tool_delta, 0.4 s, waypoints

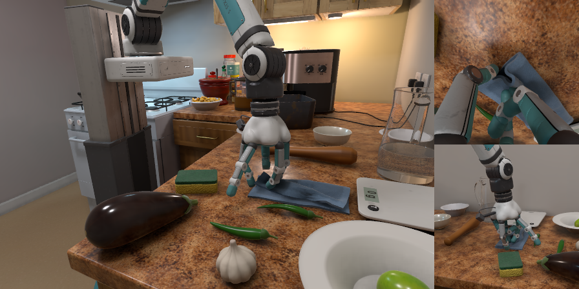R 103 262 523, 3 99 -10, 89 -7 -45, 23, tips 0 -34 152, -20 7 93, 7 10 147, -8 10 147, -111 -36 130. Camera 285, -1 31 95, 100 3 0

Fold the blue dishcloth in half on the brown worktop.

R500501502499500500481t500532492i500500500m500501500r500500500l499500499
